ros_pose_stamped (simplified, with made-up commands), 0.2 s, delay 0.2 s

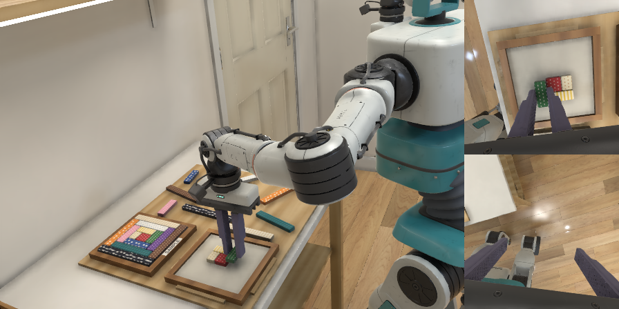R 316 -197 251, 0 0 -100, 0 -100 0, 128. L 207 493 55, 1 0 -100, 91 42 1, 21. Camera -473 916 669, 75 -50 -43, -59 -80 -11
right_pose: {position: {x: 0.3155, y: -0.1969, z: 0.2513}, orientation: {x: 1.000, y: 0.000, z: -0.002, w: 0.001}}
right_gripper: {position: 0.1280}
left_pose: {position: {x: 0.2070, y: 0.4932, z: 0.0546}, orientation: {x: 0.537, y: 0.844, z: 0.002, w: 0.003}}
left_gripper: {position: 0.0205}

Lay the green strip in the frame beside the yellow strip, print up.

right_pose: {position: {x: 0.3155, y: -0.1970, z: 0.2514}, orientation: {x: 1.000, y: 0.000, z: -0.001, w: 0.001}}
left_pose: {position: {x: 0.2074, y: 0.4933, z: 0.0493}, orientation: {x: 0.538, y: 0.843, z: 0.001, w: 0.003}}
left_gripper: {position: 0.0155}
